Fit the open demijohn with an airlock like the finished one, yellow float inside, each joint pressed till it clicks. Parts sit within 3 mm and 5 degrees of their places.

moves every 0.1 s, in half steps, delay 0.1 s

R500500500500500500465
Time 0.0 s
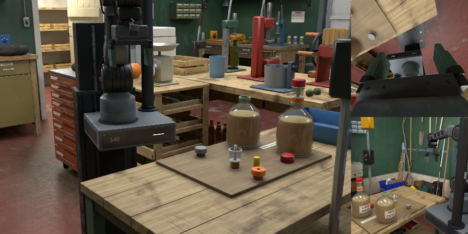C513 R470529545500600500408500460094e449474627

R515510498
R538524496
R566540494
R583552493
R592558491
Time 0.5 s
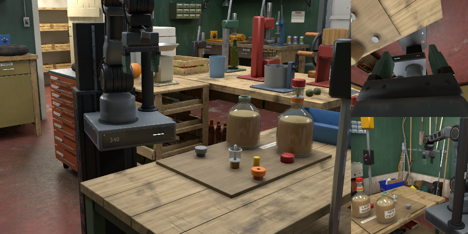C513 R482537544499600500408499460065e452475622

R596560492
R596560492
R598562493
R596562492
R596562492
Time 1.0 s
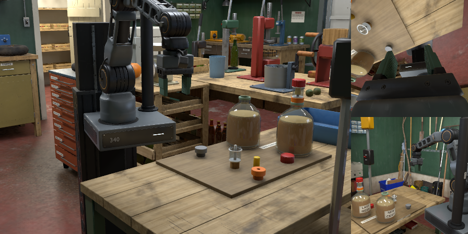C513 R508553541499600500408499460059e464479610

R596562490
R596564490
R596566490
R594564491
R594566491
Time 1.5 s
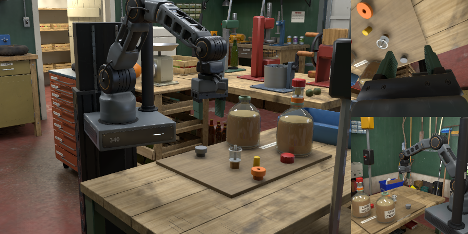C513 R533570539499600500408499460059e480491599

R594566491
R592570491
R590572492
R581572492
R571566493
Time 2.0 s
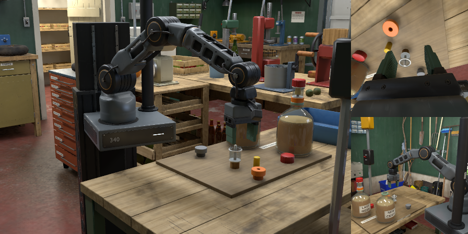C513 R556588537499600500408499460059e497511591

R552560494
R535552495
R516534496
hold
R500502500501500498500
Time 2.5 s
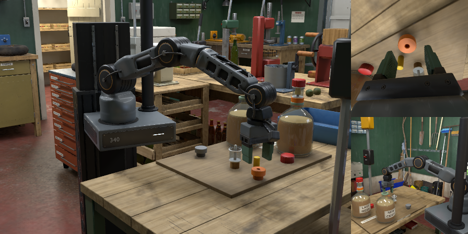C513 R564599536500600500408500460059e503523588

hold
R501500498
R503504497
R507512496
R508522494
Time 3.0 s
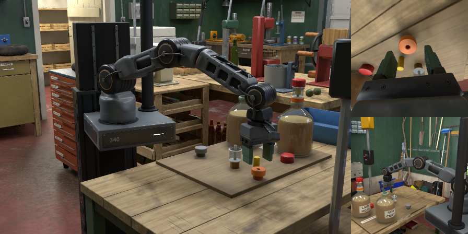C513 R565600535500600500408500460059e503525588

R505530495
R502532499
R500532500500500500460
R500524500500500500460
R501514498498500499460
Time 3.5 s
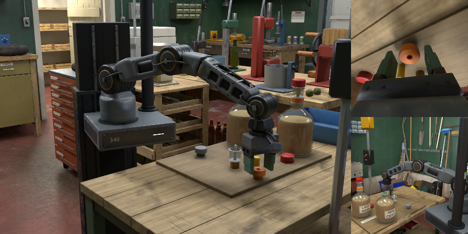C513 R565608535500600500408500460059e505530587

hold
R499502502500500500460
R500500500500500500460
R500500500500500500490
R500500500500500500490
R500500500500500500490
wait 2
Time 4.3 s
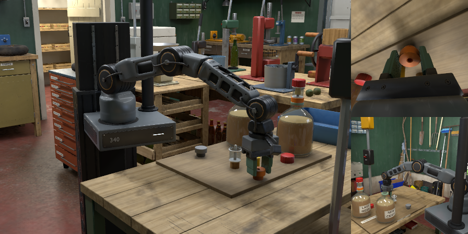C513 R566609535500600500408500460041e505530587

R499480502
R501456504
R500430515
R500418529
R501410548
R499416562502500501500
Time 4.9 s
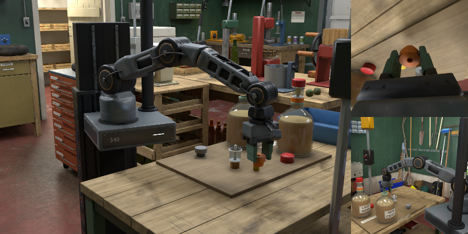C513 R566594539500600499408500460041e502517592

R499422575
R499430583
R500438587
R499442589
R500446594
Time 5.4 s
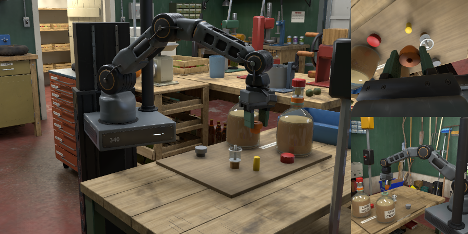C513 R566575560500600500408500460041e497499605

R500450596
R501452598500500500500
R501456598
R501458600
R499462599
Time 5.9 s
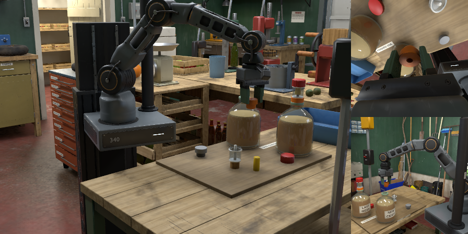C513 R567562585501600499408500460041e490489618

R500466602
R501470600
R501476592
R500484581
R501498563
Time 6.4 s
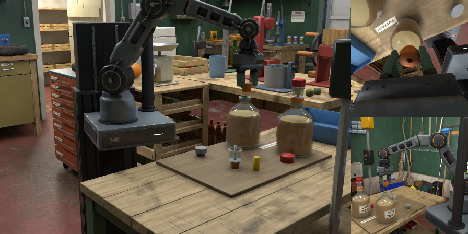C513 R567554611501600499408500460041e486484628

R500508544
R500510523
hold
hold
hold
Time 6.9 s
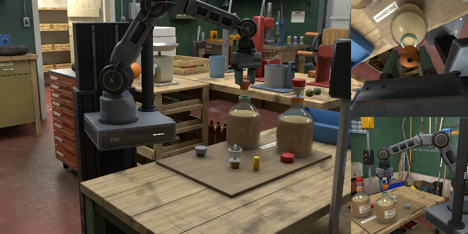C513 R567556619500600500408500460041e486484630

R503510497
R504520495
R504524495
R501524498
R500522500
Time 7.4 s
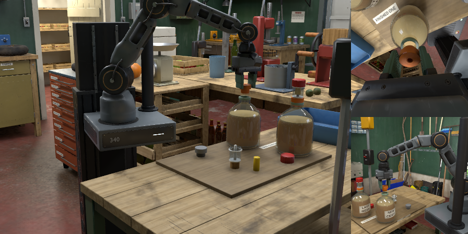C513 R568560618501600500408500460041e487485630

R500518500
R500516500
R500518500
R500518500
R500520500
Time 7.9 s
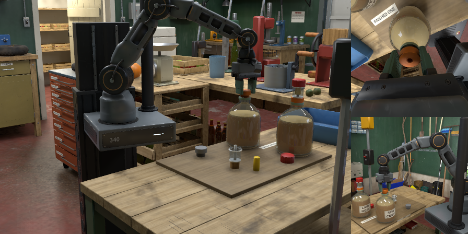C513 R568565618500600500408500460041e489486630

R500522500
R501524498
R501534498
R501540498
R501542498
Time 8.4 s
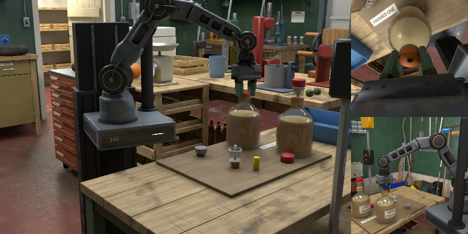C513 R568566618501600500409501460041e490486630

hold
hold
R501544498
R501548498
hold
hold
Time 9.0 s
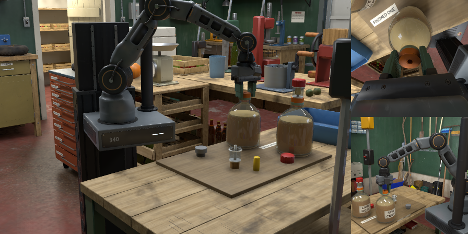C513 R568567618501600499409501460041e490486630

hold
R501526498
R501508498
R501500498
R500494500
hold
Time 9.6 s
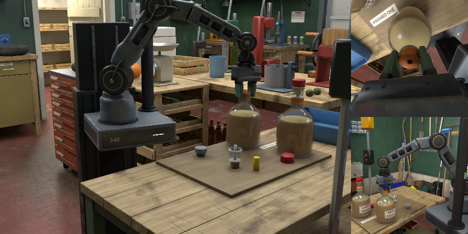C513 R568567618501600499409501460041e489486630

hold
R501494498499500502515
hold
hold
R498494499
hold
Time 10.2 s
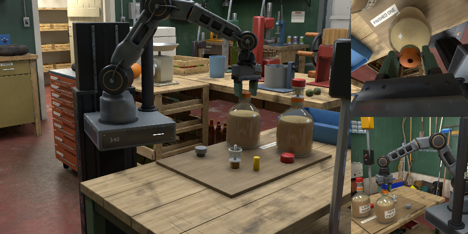C513 R568566618501600499409500460056e489486630

hold
R500496500500500500504
R499474496
R496452486
R487456452
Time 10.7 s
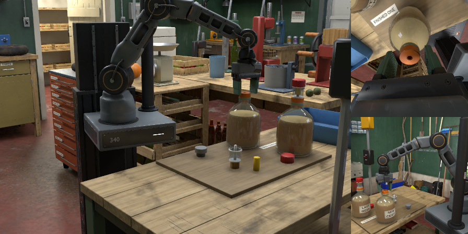C513 R567561617501600499409500460060e487485629

R478480417
R473508397
R473526397
R473538399
R473546399
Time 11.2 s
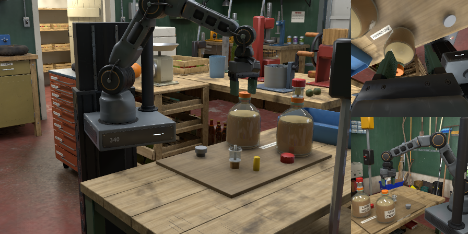C513 R561563593501600500409500460060e485485621

R474552401
R476556404500500500500
R476558408
R476562410
R480562424
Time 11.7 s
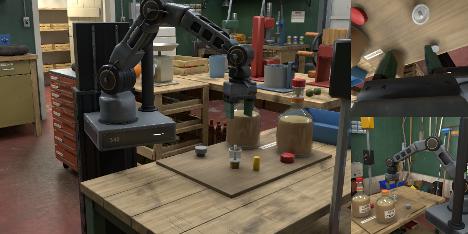C513 R554578568500600500409500460060e489491609

R485560437
R489554459
R493546475
R498526491
hold
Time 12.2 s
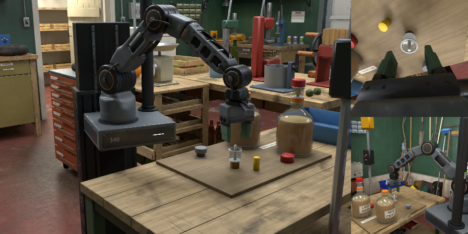C513 R551591558500600500409500460060e492497602

hold
hold
hold
R499516502
R499534502
R501542502
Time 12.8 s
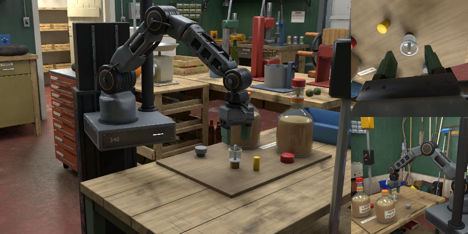C513 R551594558500600500409500460060e493498601

R502540501
R500530500
R500524500500500500460
R500514500500500500460
R500508500500500500460
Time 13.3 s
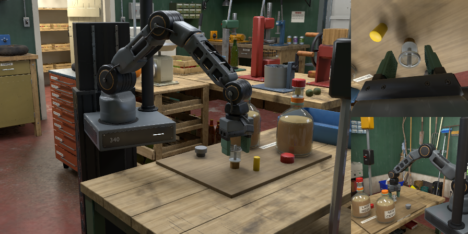C513 R551601558500600500409500460060e496502599

hold
R498502499500500500460
R500500500500500500460
R500500500500500500490
R500500500500500500490
R500500500500500500490
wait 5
R500476500
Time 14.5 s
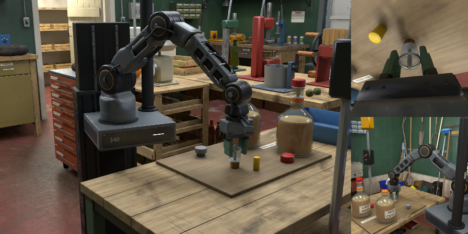C513 R551602558500600500409500460042e496502599

R499450502
R503424511
R505410524
R512404545
R514404560
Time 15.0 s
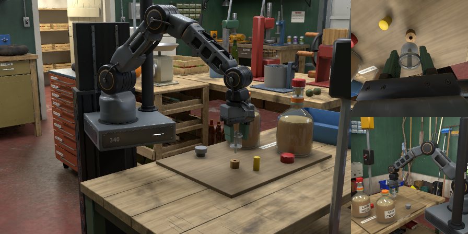C513 R552585561501600500409500460042e490493606

R517410571
R520416576
R521420581
R522424583
R523428588
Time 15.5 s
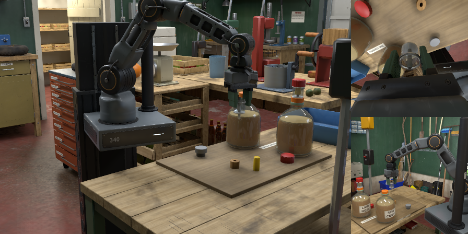C513 R557562581500600499409500460042e485485618

R524434592
R524442596
R526450599
R526466593
R523480586
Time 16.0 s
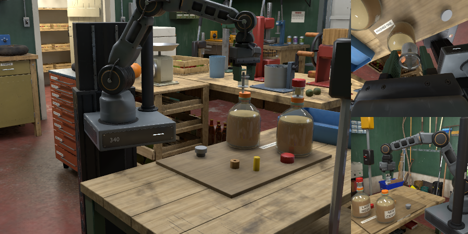C513 R564547606500600499408500460042e483483627

R517502563
R511516543
R505516520
hold
R500502500
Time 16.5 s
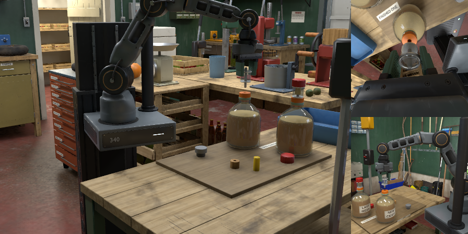C513 R568548618500600500409500460042e485483630

hold
R500502500
R498510499
R498518499
R500520500
R501518498
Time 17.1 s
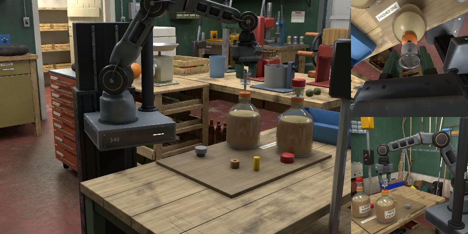C513 R568550618500600500409500460042e485483630

R500520500
R500520500
R500522500
R500524500
R500528500
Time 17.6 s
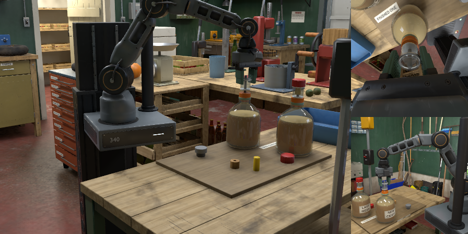C513 R568556618500600500409500460042e487484630

R500530500
R501534498
R501542498
R499544498
hold
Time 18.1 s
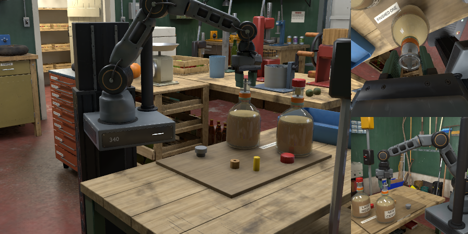C513 R568558618502600500409502459042e487484630

hold
R498526499
R498510499
R498502499
R498496499
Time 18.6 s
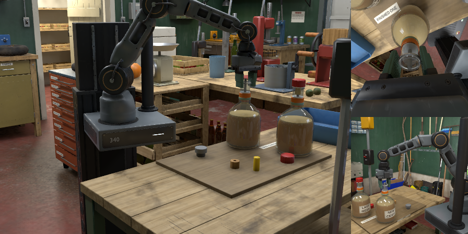C513 R568558618502600500409501459042e486484630

hold
hold
R498496499499502502514
hold
hold
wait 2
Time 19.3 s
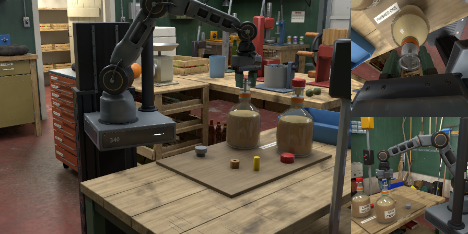C513 R568557618501600500408501460050e486484630

hold
R500496500
R500470500
R502450494
R515466463
